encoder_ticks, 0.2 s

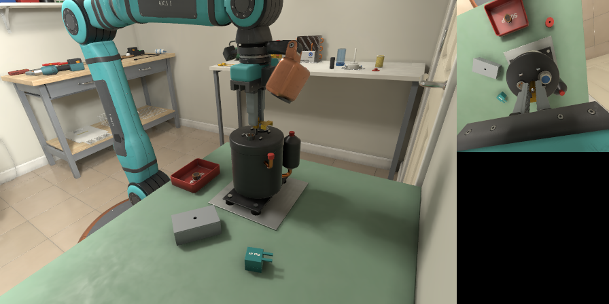R joints 21 -13 108 0 86 6, 493 -163 205, -1 0 -100, 44 90 -1, 13. Camera 572 -703 407, -24 86 -46, 97 23 -7
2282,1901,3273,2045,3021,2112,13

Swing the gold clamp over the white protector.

2283,1900,3274,2049,3019,1763,0
